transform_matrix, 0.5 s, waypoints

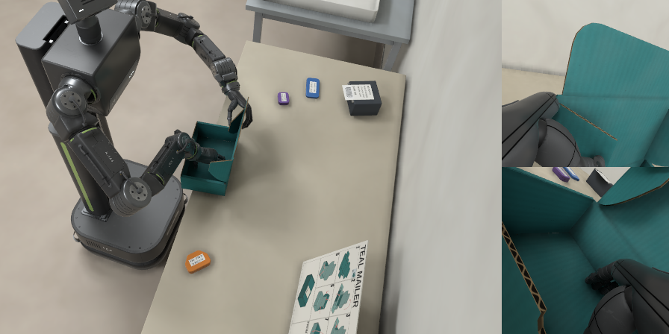R 411 -1 813, 2 1 -100, 85 53 3, 81, tips 13 -7 103, 18 88 105, 3 89 105, -11 90 102, -24 88 86. L 481 89 977, 6 -85 -53, -100 -7 0, 30, tips 13 -18 104, 17 -61 105, 3 -61 105, -10 -58 102, -23 -59 92. Base. Camera 794 -928 2373, -13 52 -84, 95 32 6
right matrix: -0.530 0.848 0.022 0.411 0.848 0.530 0.013 -0.001 -0.001 0.025 -1.000 0.813; gripper: 0.081; thumb: 0.013 -0.007 0.103; index: 0.018 0.088 0.105; middle: 0.003 0.089 0.105; ring: -0.011 0.090 0.102; little: -0.024 0.088 0.086
left matrix: 0.036 -0.998 0.055 0.481 -0.528 -0.066 -0.847 0.089 0.849 0.002 -0.529 0.977; gripper: 0.030; thumb: 0.013 -0.018 0.104; index: 0.017 -0.061 0.105; middle: 0.003 -0.061 0.105; ring: -0.010 -0.058 0.102; little: -0.023 -0.059 0.092
base: 0.000 0.000 0.000

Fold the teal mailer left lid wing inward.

right matrix: -0.528 0.850 0.000 0.410 0.850 0.528 0.000 -0.002 0.000 0.000 -1.000 0.807; thumb: 0.013 -0.006 0.103; index: 0.018 0.089 0.104; middle: 0.003 0.088 0.106; ring: -0.011 0.091 0.102
left matrix: 0.037 -0.998 0.054 0.484 -0.529 -0.065 -0.846 0.087 0.848 0.003 -0.530 0.976; gripper: 0.008; thumb: 0.014 -0.033 0.101; index: 0.017 -0.050 0.103; middle: 0.003 -0.054 0.104; ring: -0.010 -0.054 0.102; little: -0.023 -0.055 0.092
